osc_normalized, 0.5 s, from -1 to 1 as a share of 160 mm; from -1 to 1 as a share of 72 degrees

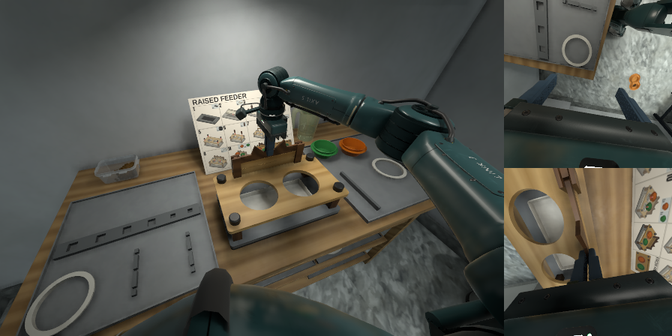R 572 -146 181, 0 -1 -100, 98 18 0, 5. L 239 413 277, 1 0 -100, -98 -18 -1, 110. Base. Head -10 42. Camera 111 -14 535, 73 -12 -67, -17 -99 0

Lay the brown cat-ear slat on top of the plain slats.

[-0.002, 0.000, 0.008, 0.001, -0.002, 0.000, 0.64, 0.015, -0.021, 0.000, 0.000, 0.000, 0.000, -1.00, 0.000, 0.000, 0.000, 0.000, 0.000]
